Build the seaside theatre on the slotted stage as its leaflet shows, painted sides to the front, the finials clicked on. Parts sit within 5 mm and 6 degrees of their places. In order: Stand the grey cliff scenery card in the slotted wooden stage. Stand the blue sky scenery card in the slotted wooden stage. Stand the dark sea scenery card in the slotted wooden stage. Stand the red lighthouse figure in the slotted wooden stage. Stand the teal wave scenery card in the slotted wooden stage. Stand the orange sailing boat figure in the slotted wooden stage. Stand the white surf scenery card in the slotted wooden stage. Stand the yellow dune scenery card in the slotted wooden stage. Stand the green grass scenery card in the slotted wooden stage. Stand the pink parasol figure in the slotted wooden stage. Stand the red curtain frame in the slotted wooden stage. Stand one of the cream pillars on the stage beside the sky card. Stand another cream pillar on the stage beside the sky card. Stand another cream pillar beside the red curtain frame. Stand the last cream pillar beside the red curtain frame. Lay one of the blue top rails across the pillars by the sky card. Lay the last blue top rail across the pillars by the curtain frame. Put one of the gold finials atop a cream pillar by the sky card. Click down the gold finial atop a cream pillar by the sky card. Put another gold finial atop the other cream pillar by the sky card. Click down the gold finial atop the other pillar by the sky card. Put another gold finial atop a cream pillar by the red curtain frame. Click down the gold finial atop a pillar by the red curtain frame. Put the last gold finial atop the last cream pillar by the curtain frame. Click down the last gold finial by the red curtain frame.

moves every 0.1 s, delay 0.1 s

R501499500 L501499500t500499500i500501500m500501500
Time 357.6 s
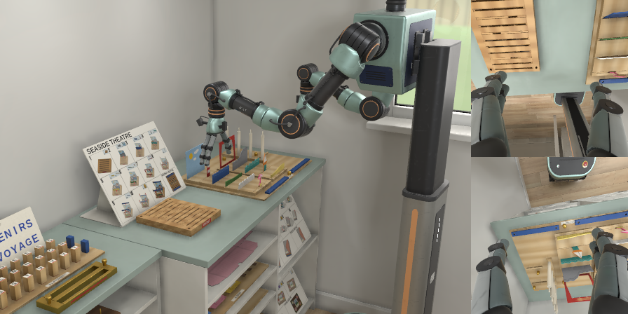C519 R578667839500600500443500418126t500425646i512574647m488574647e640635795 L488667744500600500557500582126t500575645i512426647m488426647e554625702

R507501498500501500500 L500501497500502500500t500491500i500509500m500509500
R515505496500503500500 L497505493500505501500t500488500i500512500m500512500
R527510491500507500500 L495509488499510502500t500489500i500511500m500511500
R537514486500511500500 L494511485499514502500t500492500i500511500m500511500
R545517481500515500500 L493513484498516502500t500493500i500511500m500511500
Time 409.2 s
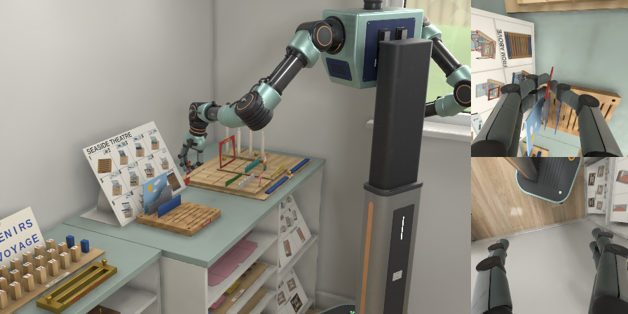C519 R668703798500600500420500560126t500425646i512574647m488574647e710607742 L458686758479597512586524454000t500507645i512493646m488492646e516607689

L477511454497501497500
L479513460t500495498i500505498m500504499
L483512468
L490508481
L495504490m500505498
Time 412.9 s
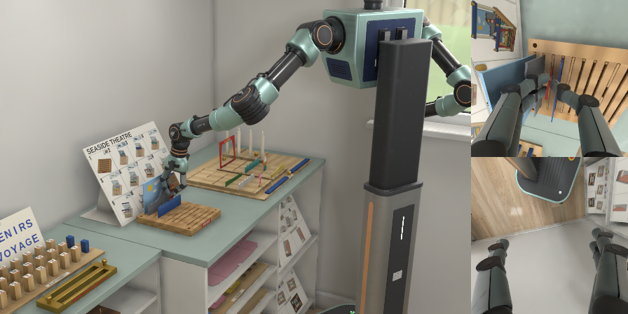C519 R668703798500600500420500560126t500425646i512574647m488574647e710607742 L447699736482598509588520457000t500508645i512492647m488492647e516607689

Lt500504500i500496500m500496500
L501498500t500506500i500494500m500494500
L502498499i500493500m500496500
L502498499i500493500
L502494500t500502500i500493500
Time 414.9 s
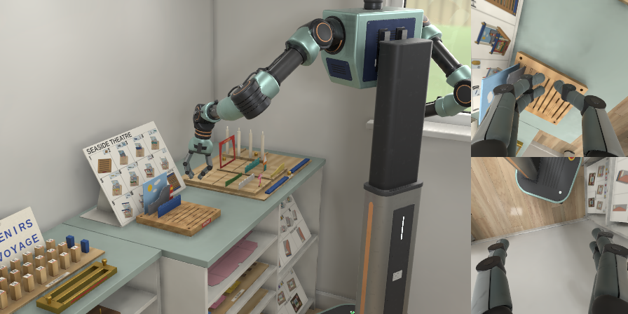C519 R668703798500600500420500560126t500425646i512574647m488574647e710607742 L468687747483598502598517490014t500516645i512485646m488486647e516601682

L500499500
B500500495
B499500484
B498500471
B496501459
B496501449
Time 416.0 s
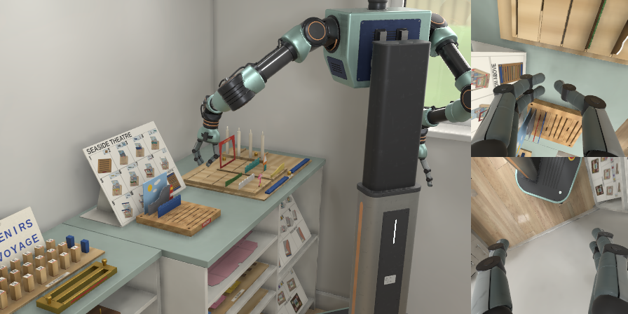C519 R683703781500600500442500581126t500425646i512574647m488574647e706607712 L477687790484598507590517461014t500516645i512485646m488486647e503601718

B494501421
B494501423
B495501430
B495501434
B496501443
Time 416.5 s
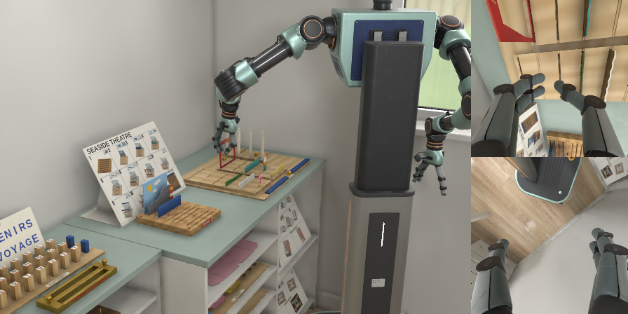C519 R692703761500600500466500594126t500425646i512574647m488574647e695607690 L496687827486599511576517438014t500516645i512485646m488486647e501601749

B496501455
B497501466
B498501477
hold
hold
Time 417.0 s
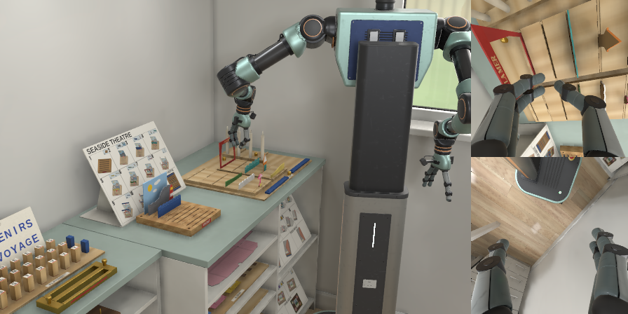C519 R694703751500600500479500598126t500425646i512574647m488574647e689607681 L509687842488598512567517428014t500516645i512485646m488486647e503601762

hold
L506503501500497500500t500504500i500496500m500495500 B500500499
L512508501499494499500
L518512501499490498500m500496500
L519514501499487498500
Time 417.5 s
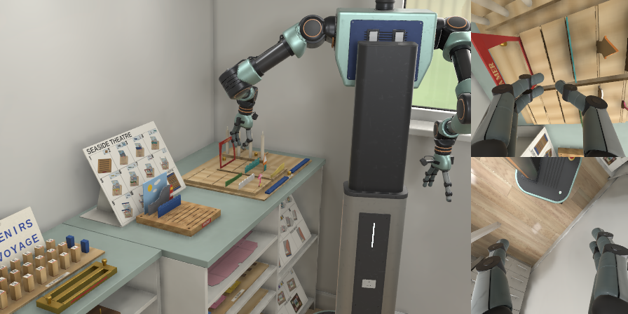C519 R694703751500600500479500598126t500425646i512574647m488574647e689607681 L512689843488599511571516432020t500519645i512482646m488482647e508608762

L521515502498485498500t500501500
L521515502498484497500
L520514502498487498500
L516511501499491499500
L510507501500495499500
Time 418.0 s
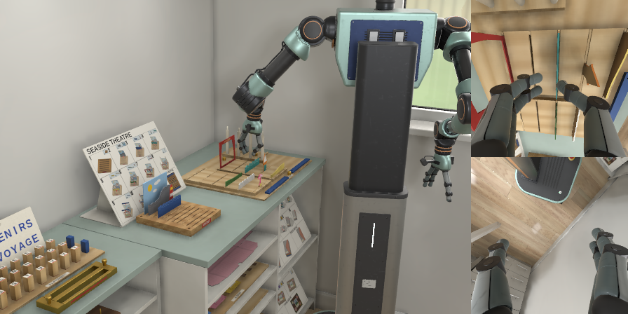C519 R694703751500600500479500598126t500425646i512574647m488574647e689607681 L522697843491599505587511451023t500520645i512481646m488481647e520621764

L505503500500497499500
hold
hold
hold
hold
hold
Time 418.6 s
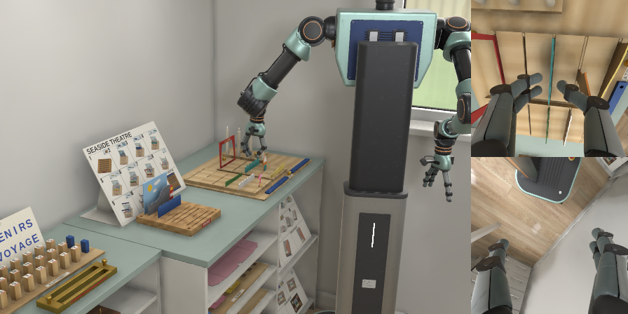C519 R694703751500600500479500598126t500425646i512574647m488574647e689607681 L524699844492600505589510455023t500520645i512481646m488481647e521622764

L500499499
L499499499
hold
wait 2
L501505500t500495500i500504500m500505500
L501511500
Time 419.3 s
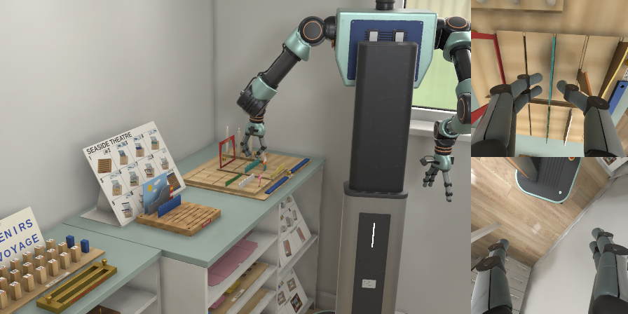C519 R694703751500600500479500598126t500425646i512574647m488574647e689607681 L523699843492600505589510455021t500519645i512482646m488482647e521622764

L501517499t500495500i500504500m500505500
L501518499t500495500i500504500m500506500
L501516499500500501500t500495500i500504500m500505500
L501511500t500495500i500504500m500506500
L501505500t500495500i500504500m500506500
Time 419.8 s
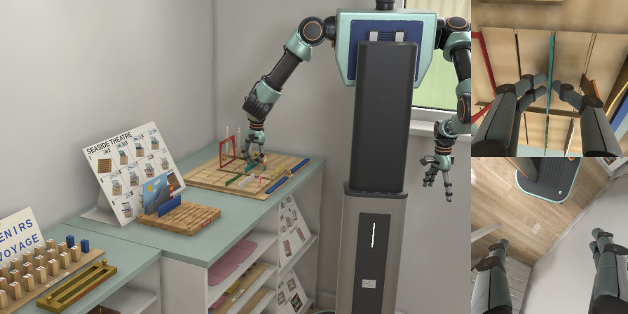C519 R694703751500600500479500598126t500425646i512574647m488574647e689607681 L523708843491599504589510455006t500511645i512488646m488490647e526626765

Lt500495500i500504500m500506500
Lt500497500i500504500m500501499
L500500499t500501500i500504500
Lt500501499i500505500m500501499
L500499500t500487494i500508497m500512496
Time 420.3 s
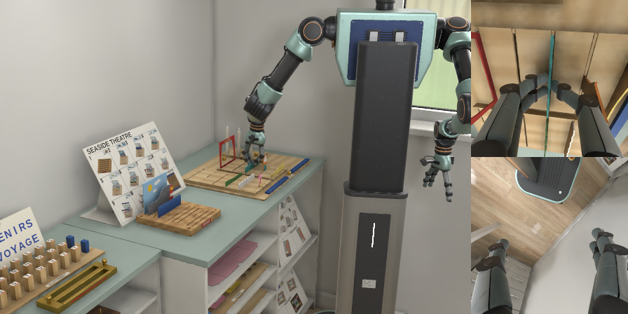C519 R694703751500600500479500598126t500425646i512574647m488574647e689607681 L523708843491599505588510455002t500510646i512492647m488491647e527626765

L500495500t500474486i500516492m500520491
L501490500t500467478i500522486m500526485
L501483499t500469479i500523486
L500478500500501500500m500526485
L497480500500505501500t500470480
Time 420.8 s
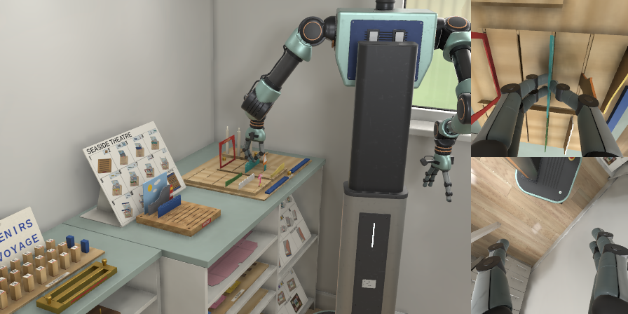C519 R694703751500600500479500598126t500425646i512574647m488574647e689607681 L523702843491599505588510454000t500506645i512493646m488493647e523623764

L494487500500509501500
L488493501500513501500
L484496502500516502500
L484497501500516502500
L485497500499515502500
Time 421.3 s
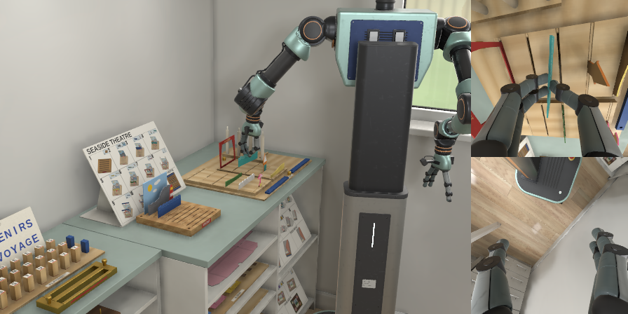C519 R694703751500600500479500598126t500425646i512574647m488574647e689607681 L517698844489599507575513435000t500506645i512493646m488493647e517619764

L488497500500511502500
L491497501500508501500
hold
hold
hold
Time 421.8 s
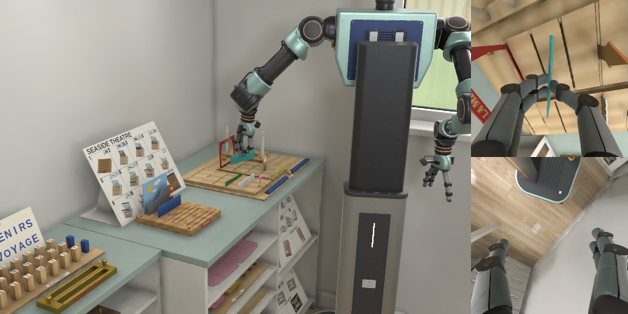C519 R694703751500600500479500598126t500425646i512574647m488574647e689607681 L513698844489599508566513426000t500506645i512493646m488493647e515616764

B500500503
Lt500471481m500527484 B498500512
L500499499 B496500524
B494501537
B493501548
B492501558
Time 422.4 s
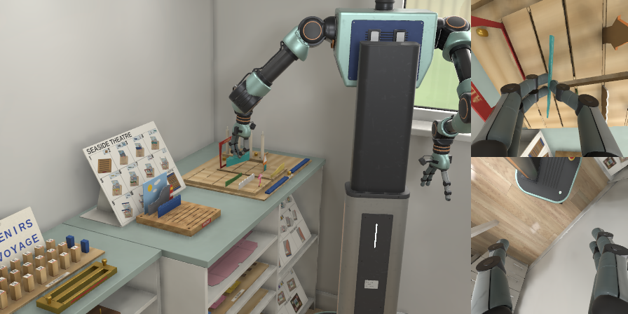C519 R692703755500600500471500596126t500425646i512574647m488574647e694607686 L504698833488599507572513432000t500507645i512493646m488493647e512616750

B490501567
B489501574
B489500578
B489500581
B488501581
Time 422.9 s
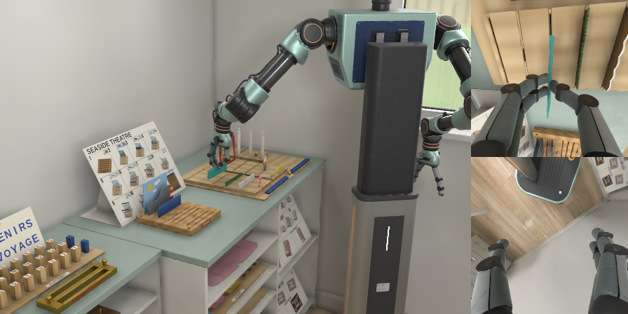C519 R685703765500600500448500585126t500425646i512574647m488574647e704607699 L483698793487599504587513453000t500507645i512493646m488493647e512616714

B488501578
B489501574
B491500566
B492500559
B493500548
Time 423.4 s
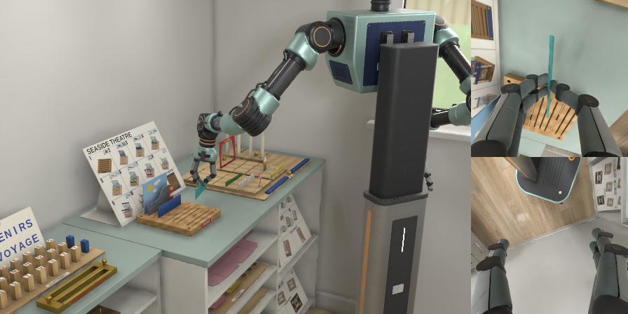C519 R674703773500600500427500569126t500425646i512574647m488574647e710607715 L472698747487599500596513477000t500507645i512493646m488493647e521616680

B495501536
B496501524
B498500510
hold
hold
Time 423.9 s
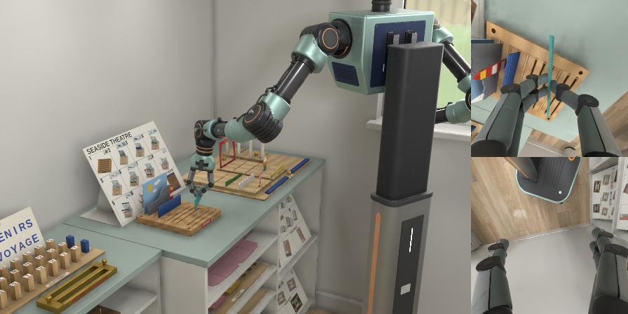C519 R670703776500600500421500561126t500425646i512574647m488574647e711607719 L472698730486599499598513486000t500507645i512493646m488493647e525616670

Lt500472482m500528483
hold
hold
hold
L494500497500503500500
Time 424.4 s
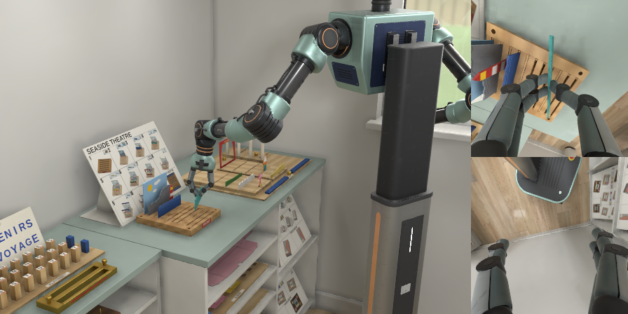C519 R670703776500600500421500561126t500425646i512574647m488574647e711607719 L472698731486599499598513486000t500507645i512493646m488493646e525616671

L488500493499506500500
L482500490499511499500
L478501489499514499500
L477502488498516499500
L477502487498516499500
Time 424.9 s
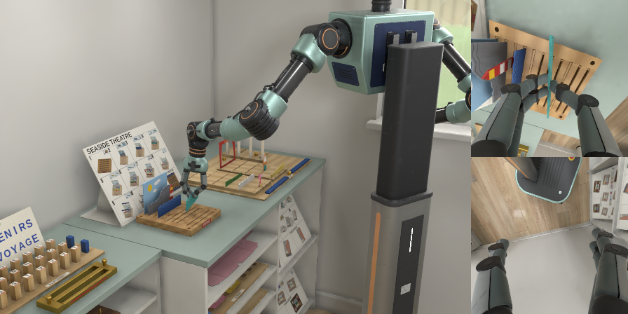C519 R670703776500600500421500561126t500425646i512574647m488574647e711607719 L463698727488599500595512470000t500507645i512493646m488493646e521614672

L479503488498513500500
L483503491498510500500
L490503495
L496500498500502500500
L500499500500501501500
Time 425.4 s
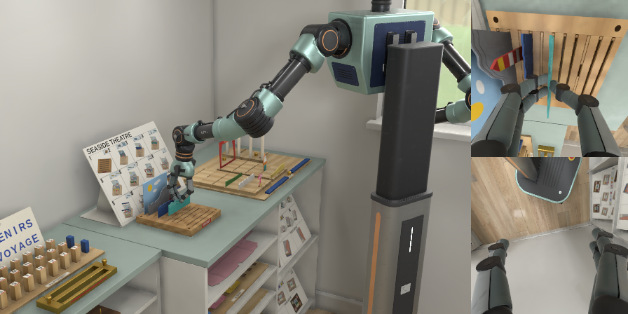C519 R670703776500600500421500561126t500425646i512574647m488574647e711607719 L455700722489599499588509453000t500507645i512493646m488493646e518614675

hold
L501499500
hold
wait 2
Lt500472483i500524486
hold
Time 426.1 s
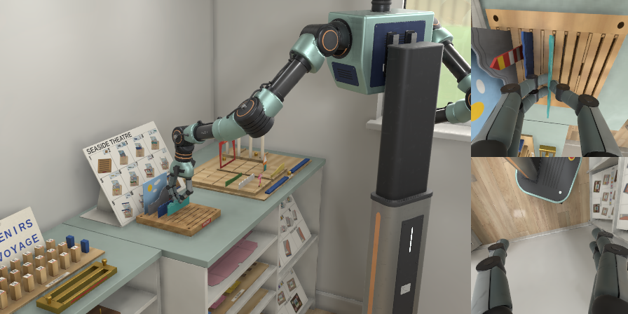C519 R670703776500600500421500561126t500425646i512574647m488574647e711607719 L454700722488599499587510453000t500507645i512493646m488493646e518614675

hold
L501500501500501500500
L501502502499502501500
L501503502499502502500
L502504501
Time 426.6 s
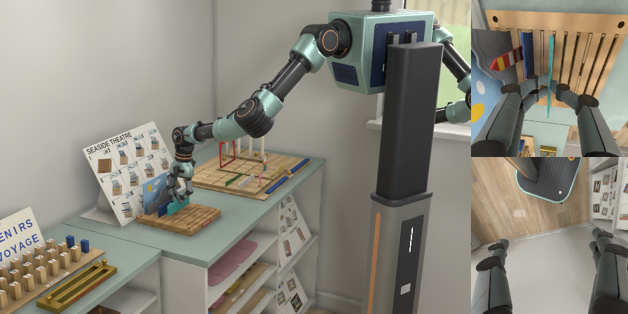C519 R670703776500600500421500561126t500425646i512574647m488574647e711607719 L454701722487599498587511451000t500507645i512493646m488494646e519614676

L502505500500501500500
L501505500
L501504501
L502503503
L502502503501500500500
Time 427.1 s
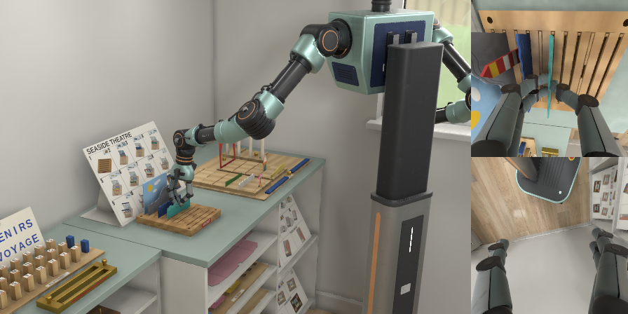C519 R670703776500600500421500561126t500425646i512574647m488574647e711607719 L455704723487599499586511450000t500507645i512493646m488494646e520616678

L501502501502500499500
L500503499503500499500
L500504498504500498500
L500504498
L500505499502500499500
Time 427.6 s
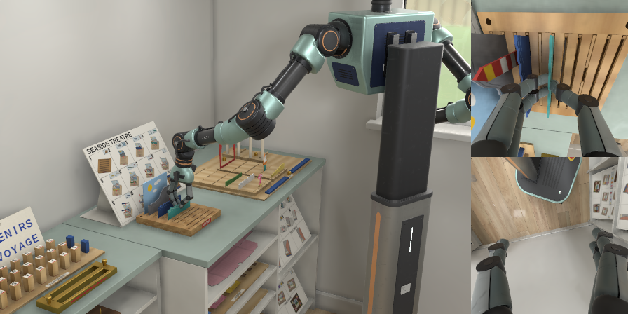C519 R670703776500600500421500561126t500425646i512574647m488574647e711607719 L455706722489599503586511450000t500507645i512493646m488494646e520616678

L501504500
L501501500501500500500
L501500500
hold
hold
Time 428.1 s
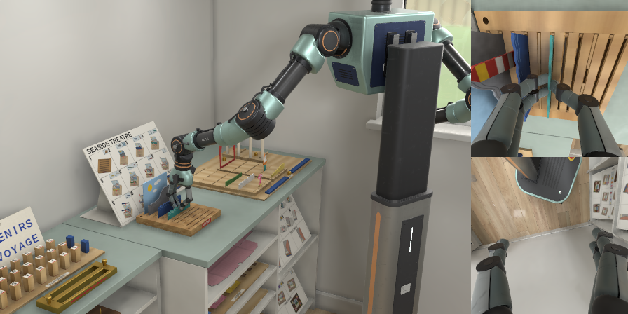C519 R670703776500600500421500561126t500425646i512574647m488574647e711607719 L454707722489599505586512451000t500507645i512493646m488494646e520616678

Lt500483491i500515492m500518490
Lt500497499i500503499m500503499
L501499500t500501500i500499500m500499500
Lt500502500i500498500m500498500
Lt500503500i500497500m500497500
Lt500506500i500494500m500494500
Lt500506500i500494500m500494500
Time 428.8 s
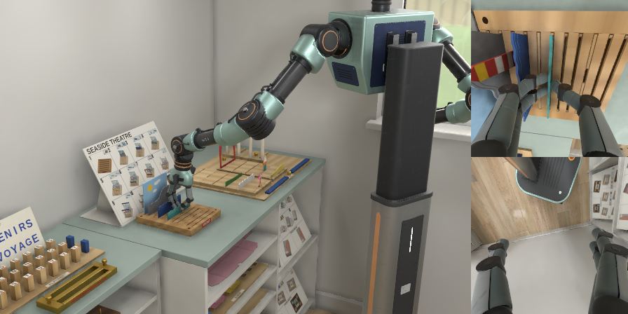C519 R670703776500600500421500561126t500425646i512574647m488574647e711607719 L455708722490599505586511451005t500511645i512489646m488489647e520616678

Li500496500
Lm500498500
hold
L500496500
L500487500
L502481501500498500500
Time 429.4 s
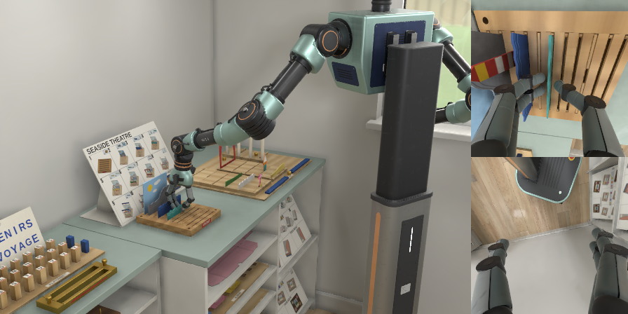C519 R670703776500600500421500561126t500425646i512574647m488574647e711607719 L454707722490599505586511451014t500516645i512485646m488485647e519615677

L506480505500494500500
L511484511500489499500
L515485517500486499500
L517486520500484499500
L518487521500484500500
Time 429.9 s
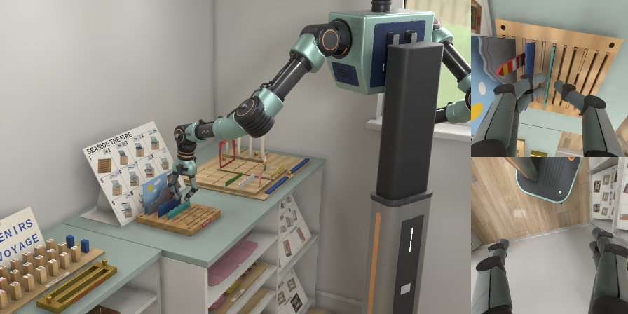C519 R670703776500600500421500561126t500425646i512574647m488574647e711607719 L459698727490599503593511466014t500516645i512485646m488485647e519613674

L516488518500486500500
L513490515500489499500
L509492510500493499500
L505496505
hold
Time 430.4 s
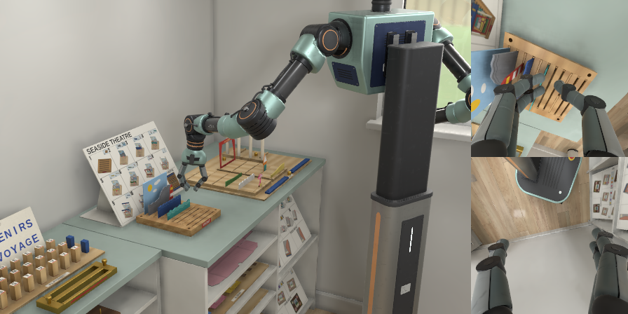C519 R670703776500600500421500561126t500425646i512574647m488574647e711607719 L465693735490599501598510485014t500516645i512485646m488485647e521615675

hold
hold
B500500498
B500499491
B499499479
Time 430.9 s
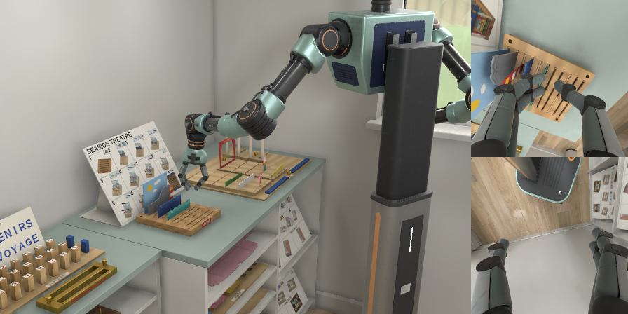C519 R671703775500600500422500562126t500425646i512574647m488574647e711607718 L466693737490600501598510484014t500516645i512485646m488485647e520615676

B498498466
B497497454
L501498500 B497496443
B497496434
B496496429
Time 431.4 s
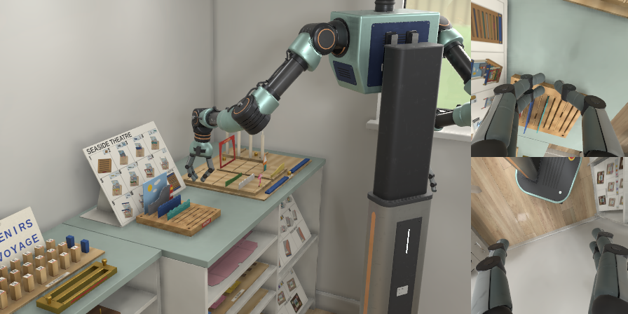C519 R682703767500600500434500575126t500425646i512574647m488574647e712607704 L473693764491600503594510467014t500516645i512485646m488485647e516615696

B496496422
B496495419
B496495420
B495495423
B496496428
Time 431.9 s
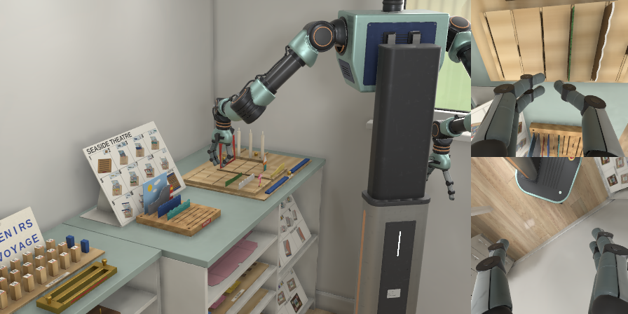C519 R695703750500600500458500591126t500425646i512574647m488574647e706607680 L494693806492600505581510442014t500516645i512485646m488485647e516615728

B497496434
B497497441
B497497451
B498498464
B499499476
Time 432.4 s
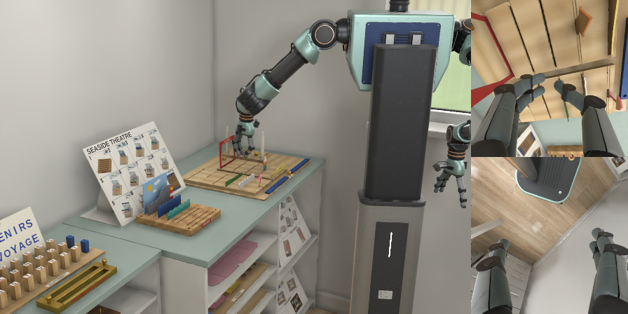C519 R702703735500600500476500597126t500425646i512574647m488574647e699607665 L516693831493600507568510427014t500516645i512485646m488485647e522615749

B500500489
hold
hold
hold
hold
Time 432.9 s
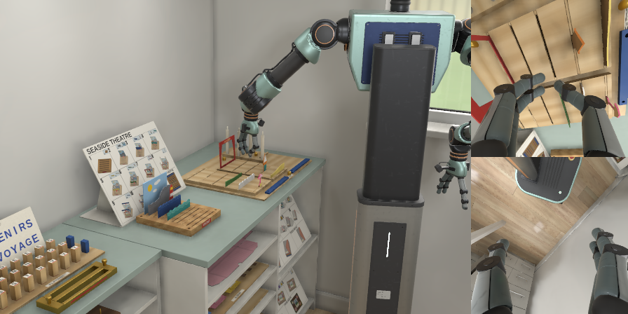C519 R702703734500600500478500598126t500425646i512574647m488574647e698607664 L518693833493600507566510426014t500516645i512485646m488485647e522615752

hold
L508495500500497500500t500507500i500493500m500493500
L515492502500493500500
L521489503499489500500t500506500
L524488504499486499500
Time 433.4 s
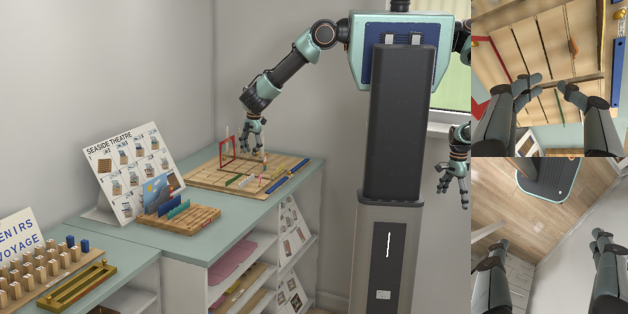C519 R702703734500600500478500598126t500425646i512574647m488574647e698607664 L523691833493600506573510432026t500522645i512479646m488479647e524617752

L527489505500484499500
L528492505500483500500
L526495505500486501500
L520497505500490501500
L513498502500494500500
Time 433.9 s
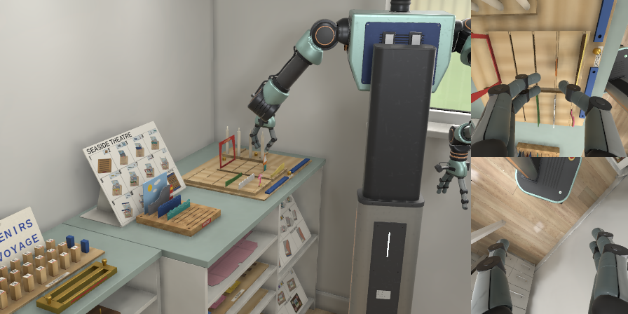C519 R702703734500600500478500598126t500425646i512574647m488574647e698607664 L535687836491600504588509453028t500523645i512478647m488478647e532623755

L506499501
hold
hold
L500499499
hold
hold
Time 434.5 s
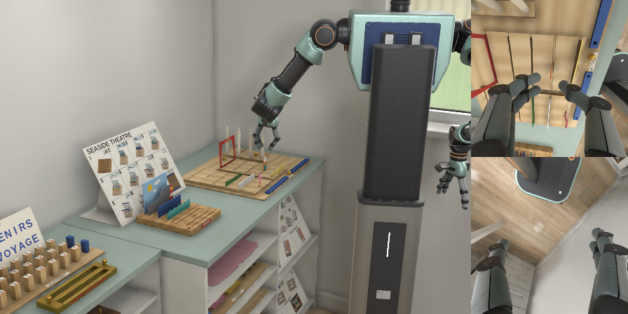C519 R702703734500600500478500598126t500425646i512574647m488574647e698607664 L537687836492600504589509455028t500523645i512478647m488478647e533624755

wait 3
L501508499t500495500i500505500m500506500
L501517499501500501500
L501525499t500495500i500505500m500506500
L501527500t500495500i500505500m500506500
L500525500t500495500i500505500m500506500
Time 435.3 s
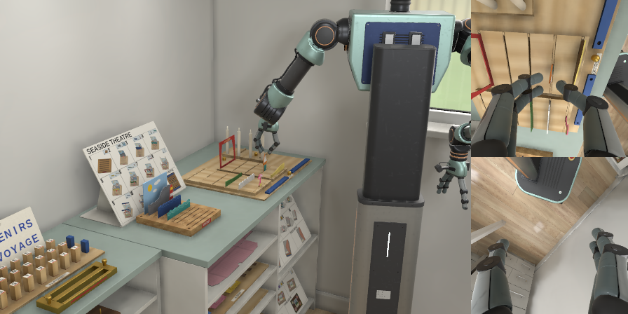C519 R702703734500600500478500598126t500425646i512574647m488574647e698607664 L537695836491599504589510455017t500518645i512483647m488484647e538627755

L500518500t500495500i500505500m500506500
L500509499t500495500i500505500m500506500
Lt500495500i500505500m500506500
Lt500495500i500505500m500506500
Lt500495500i500505500
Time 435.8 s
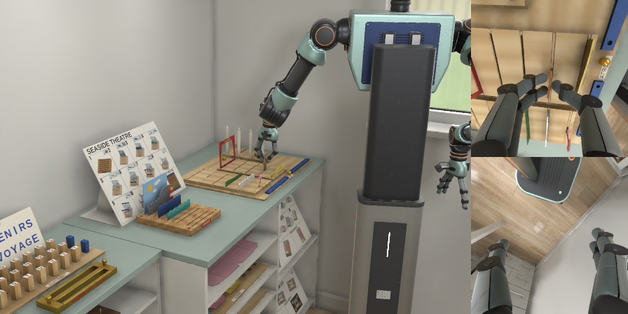C519 R702703734500600500478500598126t500425646i512574647m488574647e698607664 L537702836491599505589510455003t500511646i512490647m488492647e540628756

L501499500t500499500i500503500m500503499
L501499500t500488494i500508496m500512494
L501495500t500476486i500517491m500521489
L500490499t500469478i500523486m500527484
L500483499t500470479
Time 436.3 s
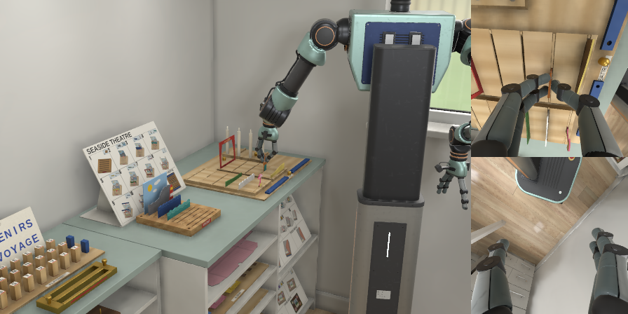C519 R702703734500600500478500598126t500425646i512574647m488574647e698607664 L537700836491599505589510455000t500508645i512494646m488494647e539628755

L499478499500501500500t500470480i500523487
L492479498500503500500m500527484
L482484497500507500500
L466489494500510500500
L453492492500513500500
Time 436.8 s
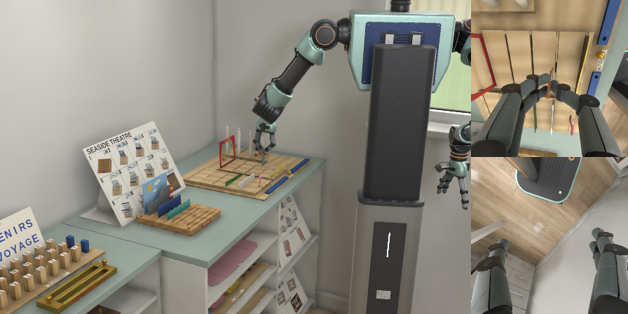C519 R702703734500600500478500598126t500425646i512574647m488574647e698607664 L532691836491599506585511449000t500507645i512494646m488494647e529622753

L447493491500514500500
L451492492501513500500
L462492493501509500500
L474493495501505500500
L488496498500502500500
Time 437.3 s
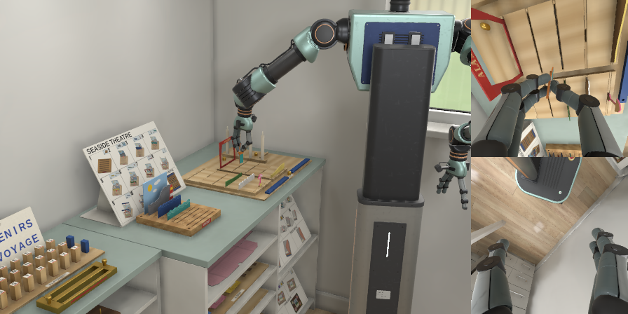C519 R702703734500600500478500598126t500425646i512574647m488574647e698607664 L508688832493599508573511433000t500507645i512494646m488494647e515607751

hold
hold
L501499499
hold
B499500507
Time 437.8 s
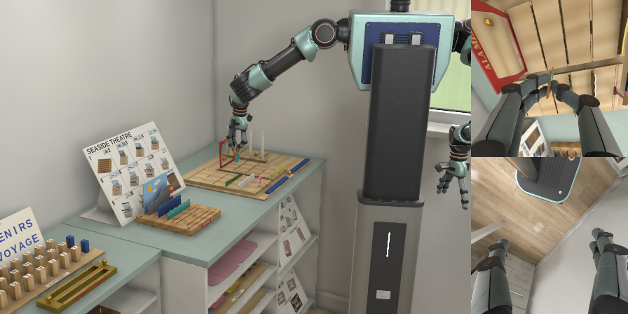C519 R702703734500600500478500598126t500425646i512574647m488574647e698607664 L506688832493599508572511432000t500507645i512494646m488494647e514606751

B497499520
B495497536
B493496550
B491496560
B490495569
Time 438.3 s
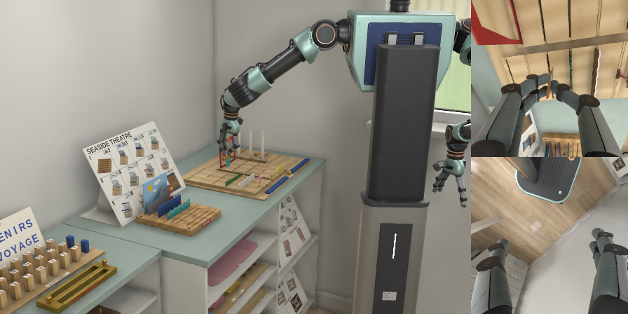C519 R700703740500600500465500594126t500425646i512574647m488574647e706607670 L493688810492599507581511443000t500507645i512494646m488494647e512606731

B489494574
B489494577
B490495574
B491495570
B491495563
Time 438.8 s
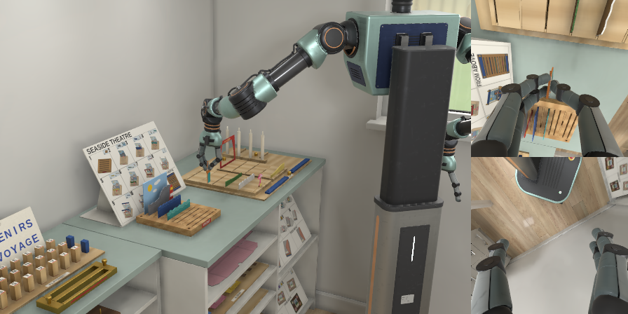C519 R695703751500600500441500581126t500425646i512574647m488574647e718607685 L476688763490599505593511466000t500507644i512494646m488494647e516606692

B492496551
B494497537
B497498524
hold
hold
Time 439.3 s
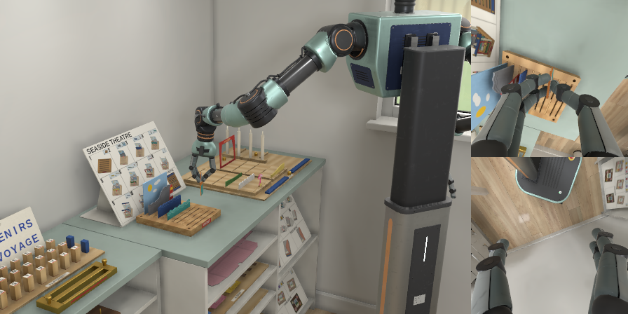C519 R692703755500600500432500573126t500425646i512574647m488574647e723607693 L473688740490599504597511478000t500507644i512494646m488494647e521606675

hold
hold
hold
hold
L494497493500502500500
